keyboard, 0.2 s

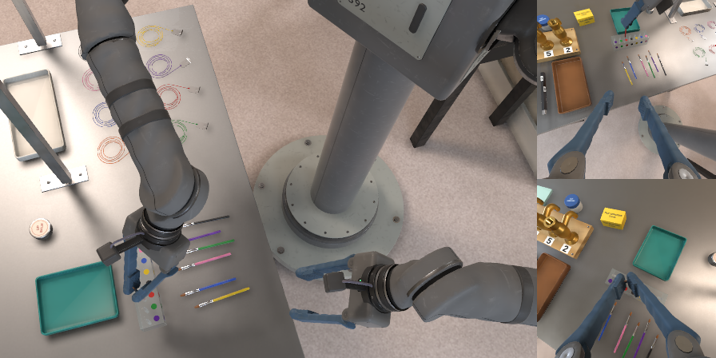R -189 937 184, -33 85 -41, -78 0 63, 4. L 94 875 165, -59 80 10, 17 0 99, 50. Camera 1039, 4 92 39, 100 -4 0

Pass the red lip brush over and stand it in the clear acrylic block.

R> f2 x4
